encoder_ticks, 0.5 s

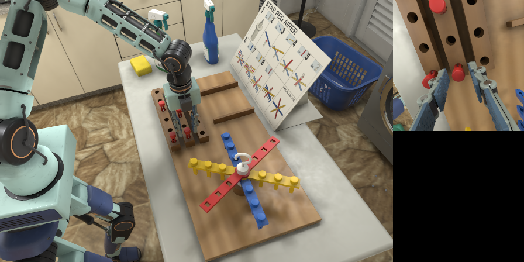R joints -68 52 -64 113 59 57 56, 448 150 92, -1 0 -100, 99 12 -1, 37. Torso joints 397. Base. Camera 419 -509 843, 6 65 -76, 98 -18 -8
1275,2638,1315,3338,2714,2691,2689,37,397,0,0,2048

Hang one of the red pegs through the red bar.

1275,2637,1315,3339,2714,2690,2688,0,397,0,0,2048
